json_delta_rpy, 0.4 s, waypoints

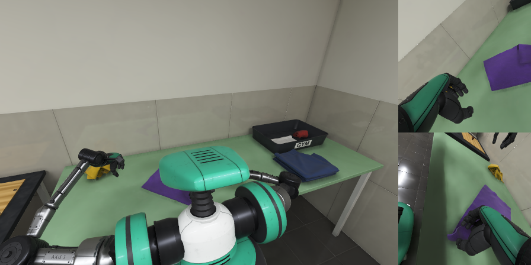R 372 -96 38, -6 -6 -100, 57 81 -9, 30, tips 15 24 124, 21 69 125, 4 70 125, -13 70 121, -27 72 109. L 555 259 195, 16 -7 -98, -89 42 -17, 33, tips 15 -23 124, 21 -71 126, 4 -71 125, -13 -71 121, -27 -73 109. Base. Camera -267 153 774, 84 -32 -45, -35 -94 1

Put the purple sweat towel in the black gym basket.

{"right": {"position": {"x": 3.5, "y": -0.1, "z": 28.1}, "rotation": {"roll": 0.3, "pitch": -0.2, "yaw": -0.7}, "grip": 0.31, "thumb": {"thumb_x": 0.2, "thumb_y": -1.6, "thumb_z": 0.0}, "index": {"index_x": 0.1, "index_y": 0.7, "index_z": 0.1}, "middle": {"middle_x": 0.0, "middle_y": -0.1, "middle_z": 0.0}, "ring": {"ring_x": 0.0, "ring_y": 0.1, "ring_z": 0.0}, "little": {"little_x": 0.0, "little_y": 0.1, "little_z": -0.1}}, "left": {"position": {"x": 0.7, "y": 0.0, "z": -0.4}, "thumb": {"thumb_x": 0.1, "thumb_y": 1.2, "thumb_z": 0.0}, "index": {"index_x": 0.0, "index_y": -0.6, "index_z": -0.5}, "middle": {"middle_x": -0.2, "middle_y": -0.3, "middle_z": 0.1}, "little": {"little_x": 0.0, "little_y": 0.2, "little_z": 0.0}}, "base": {"forward": 0.1, "left": 0.2, "turn_left": 0.0}}
